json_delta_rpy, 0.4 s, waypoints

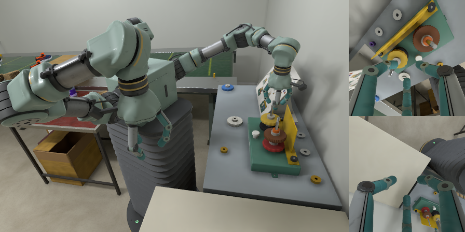R 380 -358 404, 0 0 -100, -34 94 0, 52, tips 0 -34 146, 30 17 146, -29 17 146. L 540 264 242, -2 10 -100, 24 -97 -10, 45, tips 0 30 147, 26 -15 147, -26 -15 146. Base. Camera 693 -618 736, -54 65 -54, 80 59 -10

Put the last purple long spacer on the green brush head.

{"right": {"position": {"x": 0.0, "y": 0.4, "z": 0.1}, "thumb": {"thumb_x": 0.0, "thumb_y": 0.6, "thumb_z": 0.3}, "index": {"index_x": -0.3, "index_y": -0.4, "index_z": 0.0}, "middle": {"middle_x": -0.3, "middle_y": 0.1, "middle_z": 0.1}}, "left": {"position": {"x": 42.5, "y": 128.8, "z": -9.8}, "rotation": {"roll": 1.8, "pitch": 0.5, "yaw": -5.9}, "thumb": {"thumb_x": 0.0, "thumb_y": -0.7, "thumb_z": 0.1}, "index": {"index_x": 0.1, "index_y": -0.1, "index_z": -0.1}, "middle": {"middle_x": 0.7, "middle_y": -0.2, "middle_z": -0.1}}, "base": {"forward": 0.0, "left": -0.1, "turn_left": 0.0}}
